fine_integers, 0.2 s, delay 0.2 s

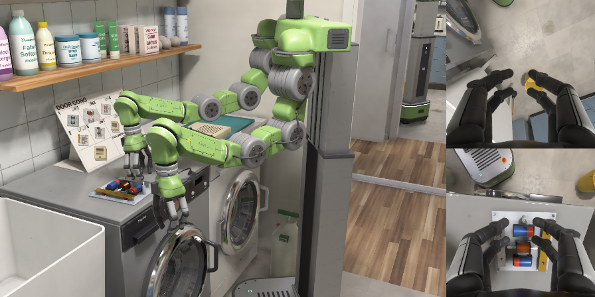R 580 66 932, -13 7 -99, 44 90 1, 38, tips 18 -26 147, 18 28 146, -18 27 147, -18 -28 147. L 471 479 948, -4 6 -100, -54 84 7, 24, tips 18 20 147, 18 -20 146, -18 -20 146, -18 20 146. Base. Camera 443 1611 1573, -10 -94 -34, -99 10 0
57951,6553,93179,-6717,-29219,-640,3846,1839,-2641,14676,1842,2805,14642,-1842,2742,14671,-1842,-2799,14656,47056,47868,94795,8796,-29931,-1125,2386,1842,1987,14654,1842,-1999,14650,-1842,-1981,14643,-1842,1983,14643,0,0,0

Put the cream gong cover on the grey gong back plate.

55748,5215,95223,-4551,-30324,-277,1637,1839,-1466,14476,1842,1249,14344,-1842,1088,14374,-1842,-1144,14358,52032,39727,94434,8278,-30337,-926,2333,1842,1973,14651,1842,-1964,14659,-1842,-1964,14659,-1842,1965,14659,3,8,1
